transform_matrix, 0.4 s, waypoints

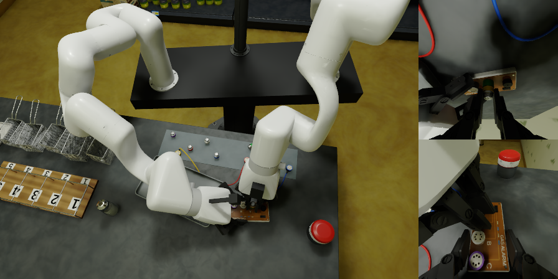R 616 -29 26, 1 82 -58, 100 -1 0, 59. L 601 13 57, 41 -12 -90, 27 96 -1, 18. Camera 786 -54 801, -47 -8 -88, -2 100 -8
right matrix: 0.002 1.000 0.009 0.616 0.576 -0.008 0.817 -0.029 0.817 0.003 -0.576 0.026; gripper: 0.059
left matrix: -0.871 0.271 0.410 0.601 0.243 0.963 -0.120 0.013 -0.427 -0.005 -0.904 0.057; gripper: 0.018

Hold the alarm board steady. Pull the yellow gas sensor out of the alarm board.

right matrix: 0.010 1.000 0.002 0.613 0.587 -0.008 0.809 -0.030 0.809 -0.007 -0.587 0.015; gripper: 0.049
left matrix: -0.870 0.271 0.413 0.603 0.242 0.963 -0.122 0.011 -0.430 -0.006 -0.903 0.063; gripper: 0.000
